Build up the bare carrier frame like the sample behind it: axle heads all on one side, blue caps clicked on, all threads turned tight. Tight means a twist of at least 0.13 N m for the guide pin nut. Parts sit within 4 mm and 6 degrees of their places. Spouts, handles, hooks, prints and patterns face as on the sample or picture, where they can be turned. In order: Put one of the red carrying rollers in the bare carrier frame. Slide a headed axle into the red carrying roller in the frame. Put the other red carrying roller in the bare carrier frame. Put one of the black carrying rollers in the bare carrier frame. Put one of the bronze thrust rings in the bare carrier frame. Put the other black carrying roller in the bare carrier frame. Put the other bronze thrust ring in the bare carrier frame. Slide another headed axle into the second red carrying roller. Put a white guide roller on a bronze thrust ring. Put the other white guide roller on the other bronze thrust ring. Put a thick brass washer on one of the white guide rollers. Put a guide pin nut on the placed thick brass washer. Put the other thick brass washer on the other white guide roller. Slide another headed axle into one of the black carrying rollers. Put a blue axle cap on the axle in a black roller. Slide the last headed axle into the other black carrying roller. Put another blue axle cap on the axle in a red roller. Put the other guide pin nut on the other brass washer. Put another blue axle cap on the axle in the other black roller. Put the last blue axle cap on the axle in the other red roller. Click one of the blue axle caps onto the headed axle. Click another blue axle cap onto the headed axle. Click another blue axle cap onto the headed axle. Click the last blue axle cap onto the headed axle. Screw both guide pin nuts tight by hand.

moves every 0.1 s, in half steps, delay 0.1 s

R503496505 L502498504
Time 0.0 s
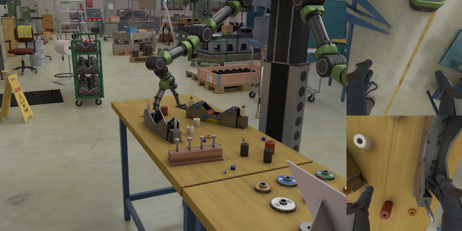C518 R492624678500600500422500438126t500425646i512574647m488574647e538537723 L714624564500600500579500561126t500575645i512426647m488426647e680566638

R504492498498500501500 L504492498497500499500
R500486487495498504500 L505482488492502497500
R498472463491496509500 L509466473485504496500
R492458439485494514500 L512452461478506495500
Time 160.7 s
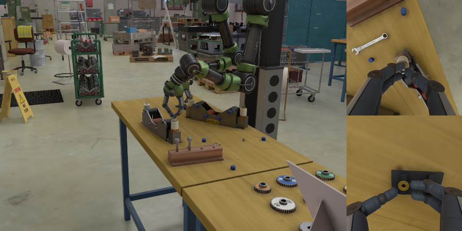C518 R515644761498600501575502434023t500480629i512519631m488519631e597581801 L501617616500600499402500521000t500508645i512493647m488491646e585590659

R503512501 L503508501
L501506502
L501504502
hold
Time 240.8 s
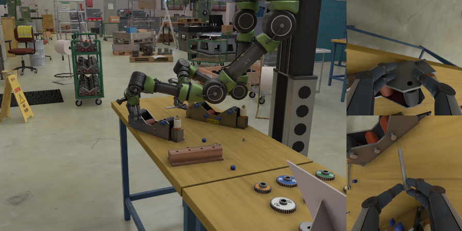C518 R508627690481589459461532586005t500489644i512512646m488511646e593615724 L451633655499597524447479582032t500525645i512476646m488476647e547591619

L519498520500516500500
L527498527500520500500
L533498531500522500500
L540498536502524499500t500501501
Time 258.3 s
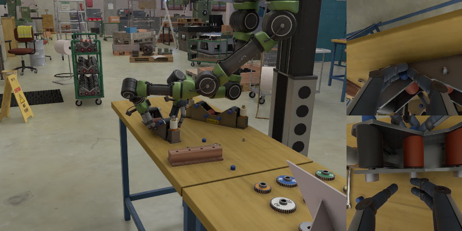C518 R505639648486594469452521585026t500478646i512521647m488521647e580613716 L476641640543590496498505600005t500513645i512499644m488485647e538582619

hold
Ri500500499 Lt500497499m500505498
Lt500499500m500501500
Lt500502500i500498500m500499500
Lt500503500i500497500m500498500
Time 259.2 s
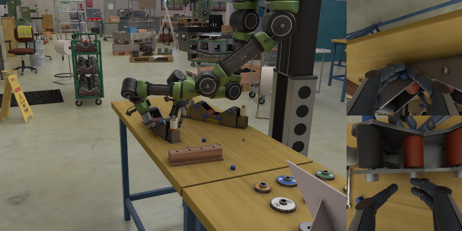C518 R505639647486594469452521585026t500478646i512521646m488521647e580613716 L476641639543590496498505600015t500517644i512490644m488479646e538582618

Lt500515501m500499500
Lt500514502i500495501
Lt500514502
hold
L505496506t500513502
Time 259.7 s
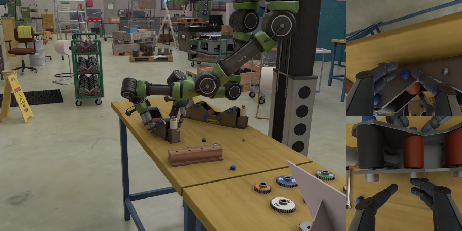C518 R505639647486594469452521585026t500478646i512521647m488521647e580613716 L475641639543590496498505600031t500525644i512477647m488476646e538582618

L501492506t500513503
L493484504
L483474502
L479470499t500509502
L481472498t500504501
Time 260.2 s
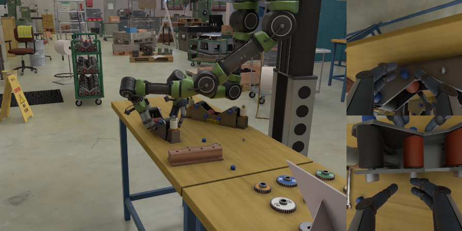C518 R505639647486594469452521585026t500478646i512521647m488521647e580613716 L474639639543590496498505600039t500532646i512477647m488476646e536580618

L487482497t500492499
Lt500489499
hold
Lt500495499
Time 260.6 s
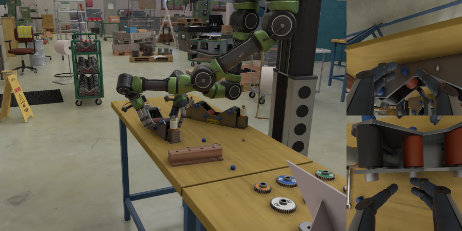C518 R505639648486594469452521585026t500478646i512521647m488521647e580613716 L471636639543590496498505600037t500530646i512477647m488476646e533576618

hold
hold
R502500499 Lt500499500
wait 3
R515494504 L496488500
R531486505499496503500 L487474500501500502500
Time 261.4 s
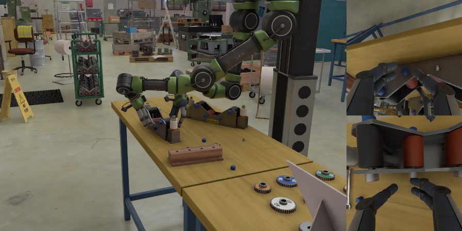C518 R505639647486594469452521585026t500478646i512521647m488521647e580613716 L471635639543590496498505600032t500525646i512477647m488476646e533576618

R562476490496488506500 L470448502500500504500
R586466467494478510500 L459424502500500509500
R606458443493470512500 L446404504501500511500
R610454430491468513500 L443394506502500513500
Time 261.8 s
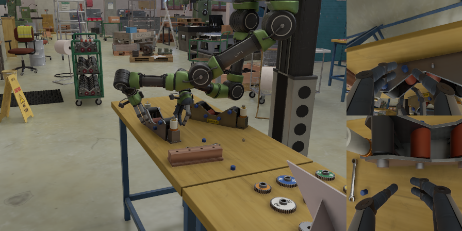C518 R512636646485593467447521582026t500478646i512521647m488521647e585614717 L466629639541591496498505600032t500525646i512477647m488476646e530571618

R605456428490470512500 L440388505502498513500
R593462434492474511500 L442384504501498515500
R572470451493480508500 L444384503501498515500
R550480466495486504500 L446386504501498515500
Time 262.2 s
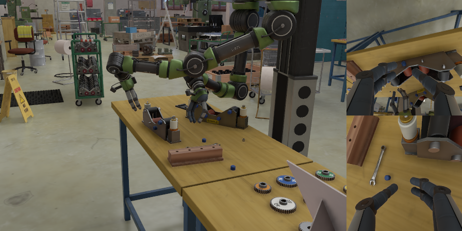C518 R529629635485590460432520571026t500478646i512521647m488521647e590614719 L456612640535594497497504600032t500525646i512477647m488476646e524560619

R527488482 L453396505500498513500
L462410505499498512500
L475432503500500509500
R503498501 L485454501501500506500
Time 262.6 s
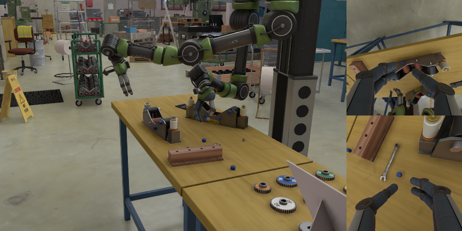C518 R535627630485589458428520566026t500478646i512521647m488521647e591614718 L448596640528596497496504600032t500525646i512477647m488476646e519547619

L494474501
hold
hold
hold
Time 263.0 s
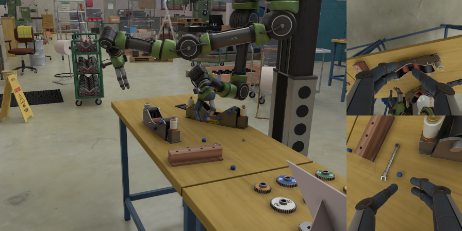C518 R536627630486589457428520566026t500478646i512521647m488521647e591614719 L445589640525597498496503600032t500525646i512477647m488476646e518543619

hold
hold
L506498499
hold
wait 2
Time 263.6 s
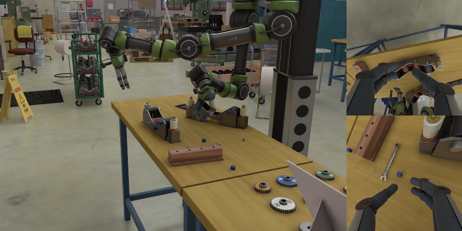C518 R536627630486589457428520566026t500478646i512521647m488521647e591614719 L445589640525597498496503600032t500525646i512477647m488476646e518543619

B500500499
B500499490
B501499473
B501498455
B502498442
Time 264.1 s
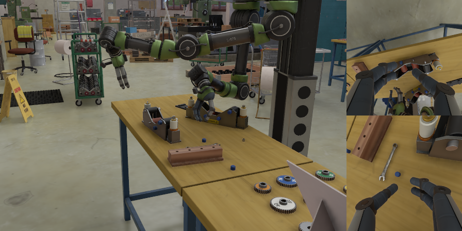C518 R535627632485589458429520567026t500478646i512521647m488521647e592614720 L444589643525597498498503600032t500525646i512477647m488476646e516543623

L504498505 B502498437
B502498439
B501498449
B501499465
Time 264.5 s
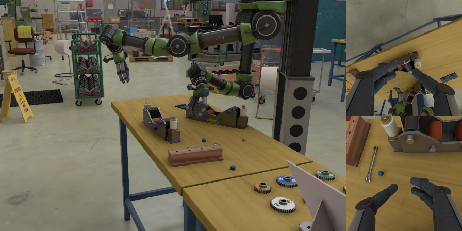C518 R528627650477589461443520579026t500478646i512521647m488521647e600614725 L441589678524597493516504599032t500525646i512477647m488476646e509543642

B500500484
hold
hold
hold
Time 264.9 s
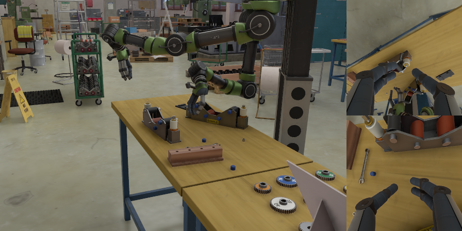C518 R527627656475589462448520583026t500478646i512521647m488521647e603614727 L442589690523597491523504597032t500525646i512477647m488476646e507543650

hold
hold
R513500494502500499500t500501500i500499500 L498496487500498500500
R526502481505500496500t500504499i500497499m500497499 L493494468500494500500
